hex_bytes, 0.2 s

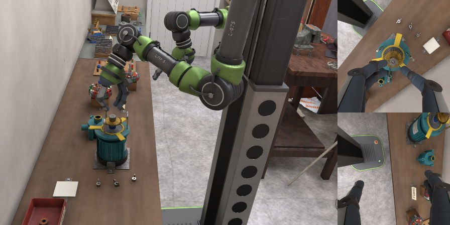R 68 566 1210, -27 95 -15, -96 -28 -9, 126, tips 0 -75 146, 12 74 147, -12 74 147. L -141 575 996, 0 100 0, -71 0 -70, 28, tips 0 23 145, 12 -22 147, -12 -21 147. Base. Camera 1607, 5 51 86, 100 -9 0

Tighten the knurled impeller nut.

80080080080080080000080080080080080080080080080080D8037F87FF7FE63DC7E800800800800800800800800800800800800
